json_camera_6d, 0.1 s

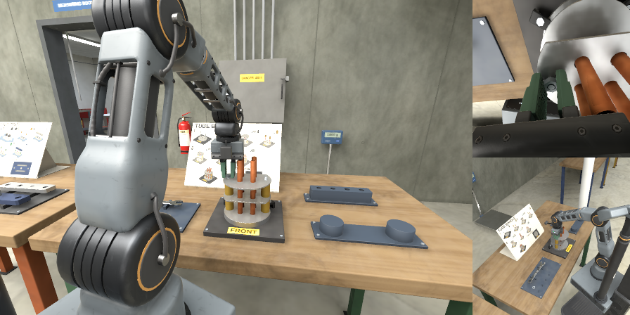R -24 47 672, 2 96 28, 99 1 -10, 16. Base. Camera 392, -1 -96 -28
{"arm": {"position": [-0.024, 0.047, 0.672], "rotation": [0.101, -0.280, 0.955, 0.995, 0.013, -0.102], "gripper": 0.016}, "base": [0.000, 0.000, 0.000]}

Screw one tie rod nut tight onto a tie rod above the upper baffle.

{"arm": {"position": [-0.024, 0.047, 0.672], "rotation": [0.130, -0.279, 0.951, 0.991, 0.022, -0.129], "gripper": 0.031}, "base": [0.000, 0.000, 0.000]}
